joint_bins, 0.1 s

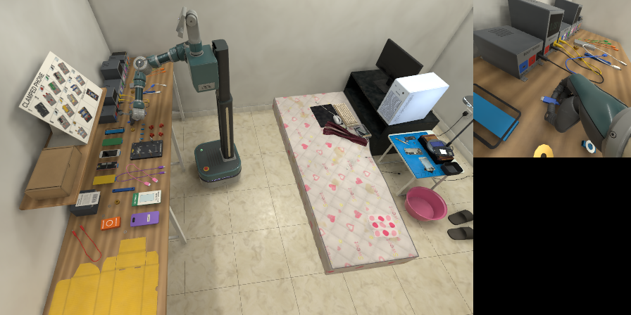R joints 80 6 -120 76 -124 95 -2, 586 -44 -5, 41 -6 -91, 2 -100 7, 1, tips 19 35 105, 18 58 108, 6 43 68, -10 40 61, -21 40 55. Torso joints 701. Base. Camera 194 1417 1305, -15 -58 -80, -96 27 -1

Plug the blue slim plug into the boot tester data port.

128 128 128 128 128 128 128 0 128 128 128 128 128 128 128 128 126 128 128 127 128 129 126 128 128 128 128
